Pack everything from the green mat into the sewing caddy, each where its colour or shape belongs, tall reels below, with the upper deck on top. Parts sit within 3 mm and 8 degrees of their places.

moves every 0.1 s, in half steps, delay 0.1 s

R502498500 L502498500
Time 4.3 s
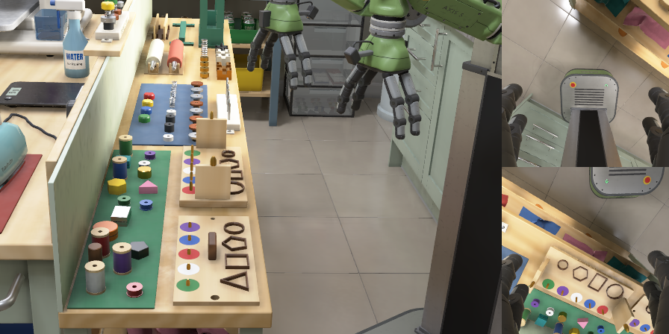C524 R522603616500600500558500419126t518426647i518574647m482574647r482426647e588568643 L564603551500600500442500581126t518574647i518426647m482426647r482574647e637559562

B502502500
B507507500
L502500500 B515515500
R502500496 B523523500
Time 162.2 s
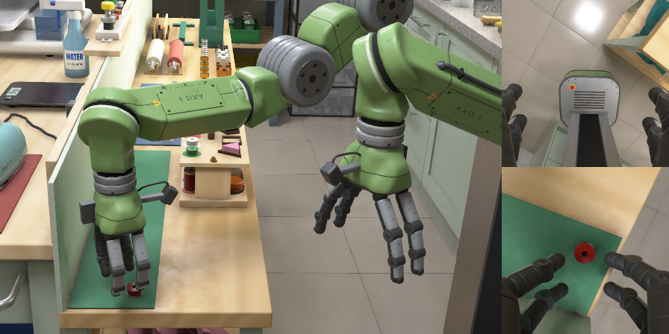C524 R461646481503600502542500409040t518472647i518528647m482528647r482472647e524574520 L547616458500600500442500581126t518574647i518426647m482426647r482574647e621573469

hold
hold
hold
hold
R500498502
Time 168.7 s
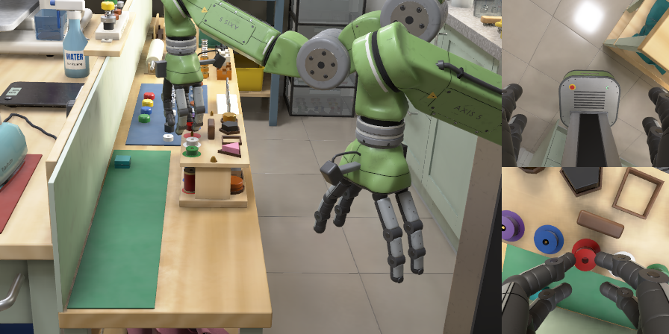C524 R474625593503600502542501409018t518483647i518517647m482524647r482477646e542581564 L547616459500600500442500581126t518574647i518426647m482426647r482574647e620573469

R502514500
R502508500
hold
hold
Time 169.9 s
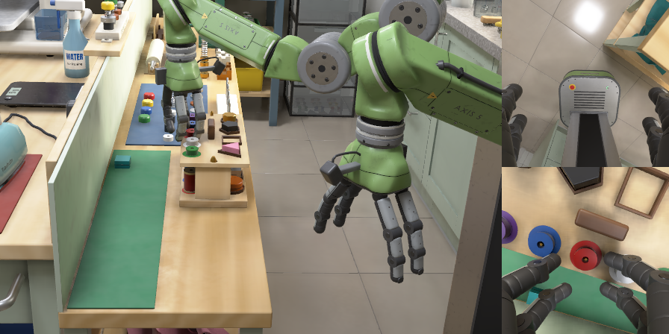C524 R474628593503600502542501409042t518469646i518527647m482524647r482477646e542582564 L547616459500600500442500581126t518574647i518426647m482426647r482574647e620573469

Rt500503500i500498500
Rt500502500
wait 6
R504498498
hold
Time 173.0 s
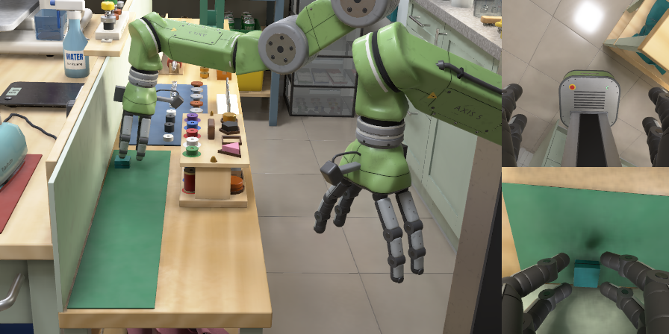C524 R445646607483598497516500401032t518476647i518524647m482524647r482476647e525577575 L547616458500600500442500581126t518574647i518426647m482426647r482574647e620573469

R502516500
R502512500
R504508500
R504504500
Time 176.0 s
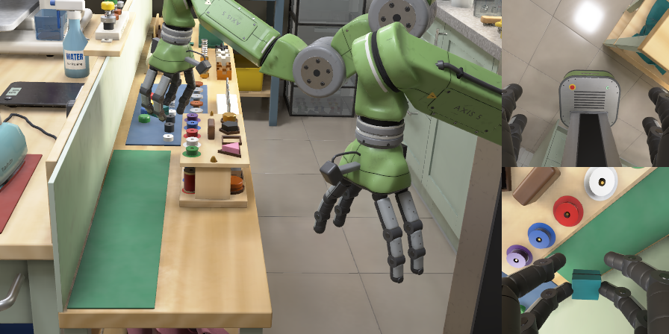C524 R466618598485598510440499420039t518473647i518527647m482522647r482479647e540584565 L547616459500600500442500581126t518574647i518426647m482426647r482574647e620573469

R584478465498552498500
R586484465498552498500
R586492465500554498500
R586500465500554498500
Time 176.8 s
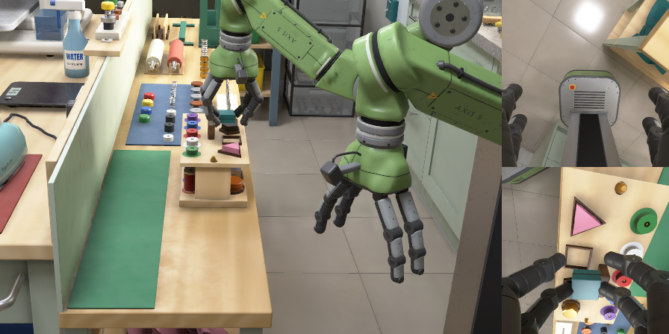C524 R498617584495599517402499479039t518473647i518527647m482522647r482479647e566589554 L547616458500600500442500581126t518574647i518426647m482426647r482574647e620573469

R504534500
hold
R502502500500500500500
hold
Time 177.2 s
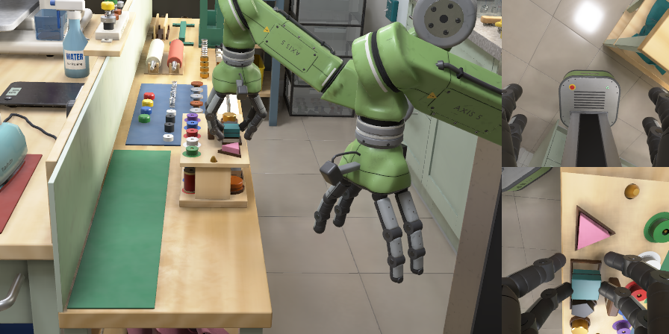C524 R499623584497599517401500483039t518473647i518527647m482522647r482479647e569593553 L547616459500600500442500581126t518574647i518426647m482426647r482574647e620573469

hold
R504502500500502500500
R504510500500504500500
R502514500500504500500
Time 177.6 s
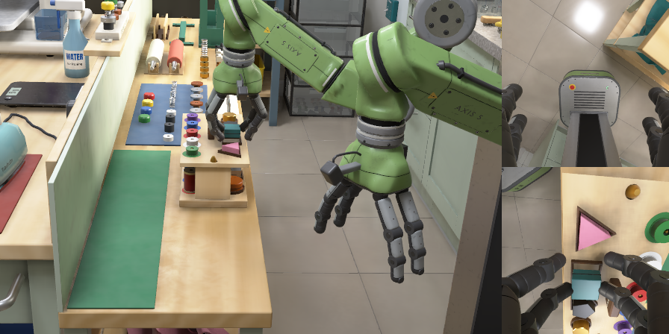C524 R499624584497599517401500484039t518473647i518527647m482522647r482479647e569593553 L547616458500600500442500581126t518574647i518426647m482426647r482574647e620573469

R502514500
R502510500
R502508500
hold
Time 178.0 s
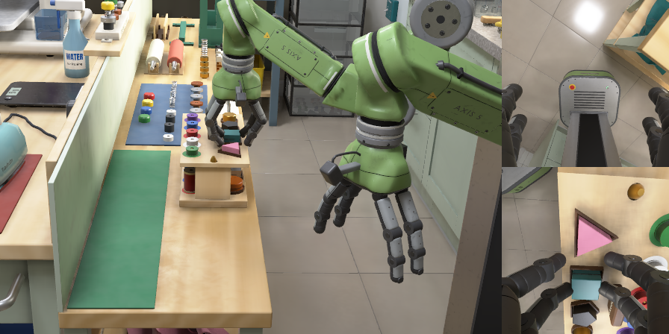C524 R499627584497599517401500485039t518473647i518527647m482522647r482479647e569594553 L547616458500600500442500581126t518574647i518426647m482426647r482574647e620573469

hold
hold
Rm500506500r500494500
Rm500511500r500489500
Rm500512500r500488500
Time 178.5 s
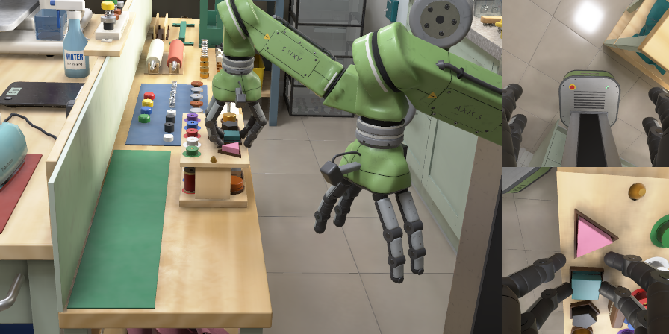C524 R499627584497599517401500485039t518473647i518527647m482522647r482478647e569595553 L547616458500600500442500581126t518574647i518426647m482426647r482574647e620573469

Rm500507500r500493500
Rm500499499r500501499
Rm500496499r500504499
hold
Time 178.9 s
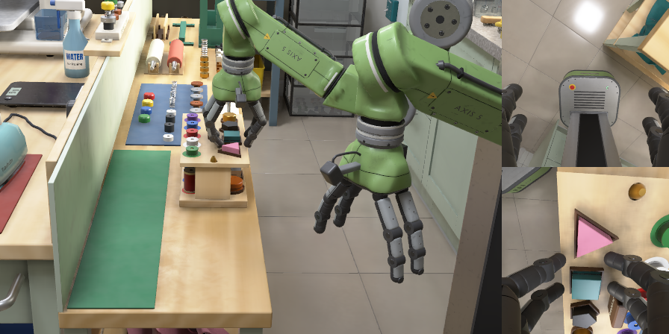C524 R499627584497599517401500485039t518473647i518527647m482532647r482468647e569595553 L547616458500600500442500581126t518574647i518426647m482426647r482574647e620573469

hold
hold
R500478500500498500500m500499500r500501500
R494454500500496500500
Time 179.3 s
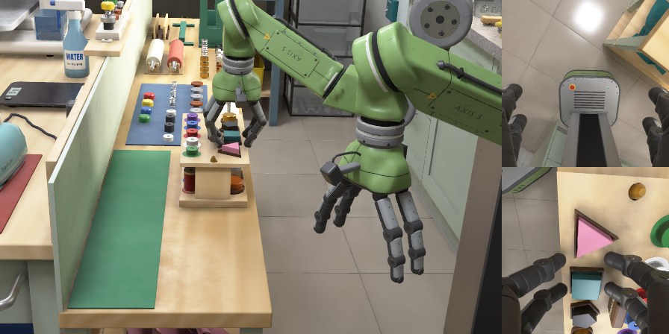C524 R499627584497599517401500485039t518473647i518527647m482529647r482471646e569595553 L547616458500600500442500581126t518574647i518426647m482426647r482574647e620573469

R477430509502488502500m500499500
R461418520502482502500
R448416541502478500500
R447426561502478500500
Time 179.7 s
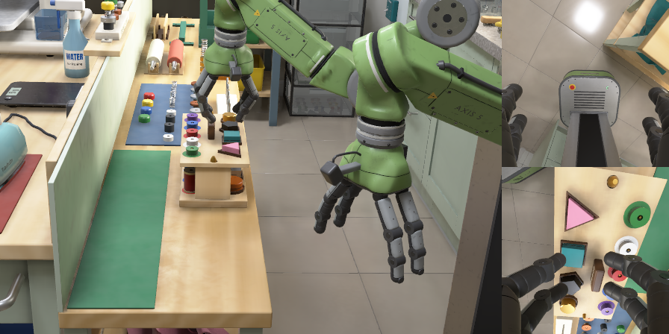C524 R493613587495598517403499476039t518473647i518527647m482528647r482472646e563589555 L547616458500600500442500581126t518574647i518426647m482426647r482574647e620573469

R457446583502478502500
R471464590502478502500
R500486574502482502500
R523500549502486502500
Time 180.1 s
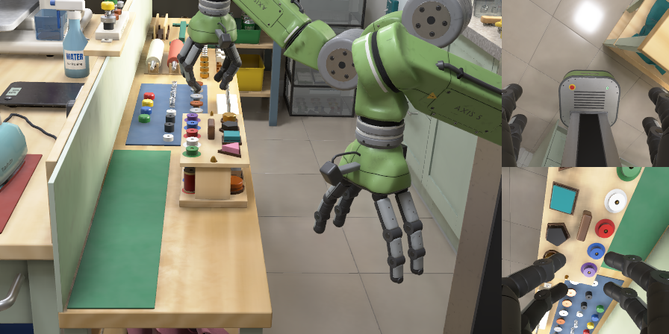C524 R485603603493598517408500461039t518473647i518527647m482528647r482472646e551580562 L547616458500600500442500581126t518574647i518426647m482426647r482574647e620573469

R525506523502492502500
R514500507
Re521464487
hold
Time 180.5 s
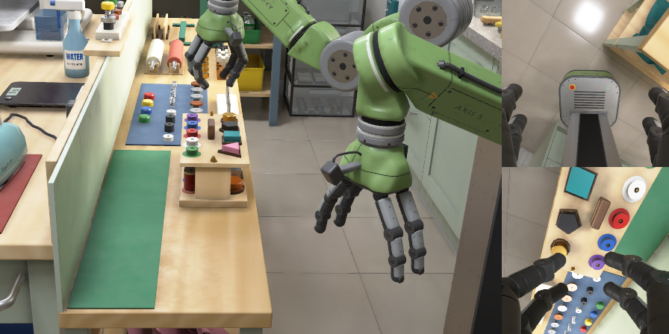C524 R488604607491598517410499457039t518473647i518527647m482528647r482472646e552581564 L547616458500600500442500581126t518574647i518426647m482426647r482574647e620573469

hold
Re521462489
hold
hold
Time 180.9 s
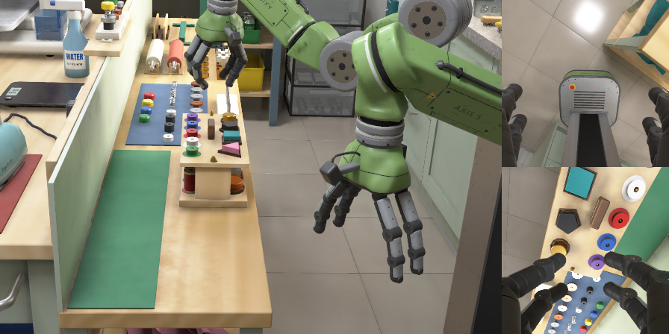C524 R488604608491598517410500457039t518473647i518527647m482528647r482472646e552581564 L547616459500600500442500581126t518574647i518426647m482426647r482574647e620573469

R504498498
hold
hold
hold
hold
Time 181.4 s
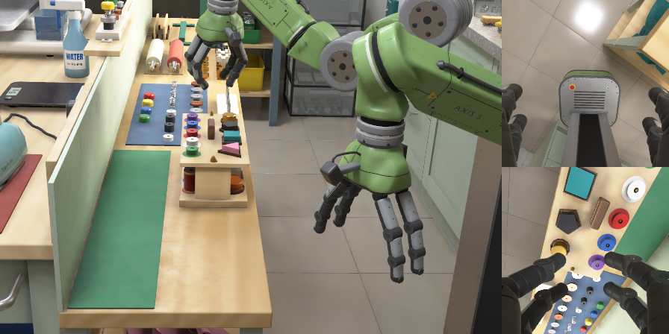C524 R488604607491598518410500457039t518473647i518527647m482528647r482472646e552581564 L547616459500600500442500581126t518574647i518426647m482426647r482574647e620573469

hold
hold
hold
hold
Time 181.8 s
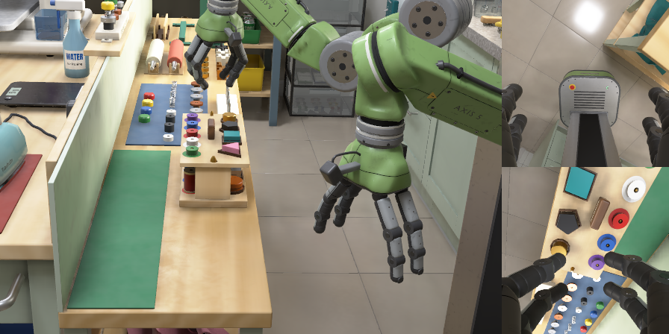C524 R488604607491598518410500457039t518473647i518527647m482528647r482472646e552581564 L547616459500600500442500581126t518574647i518426647m482426647r482574647e620573469

hold
hold
hold
hold
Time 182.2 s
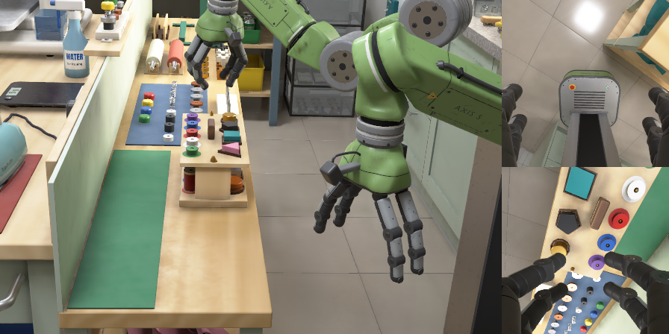C524 R488604607491598518410500457039t518473647i518527647m482528647r482472646e552581564 L547616459500600500442500581126t518574647i518426647m482426647r482574647e620573469

done
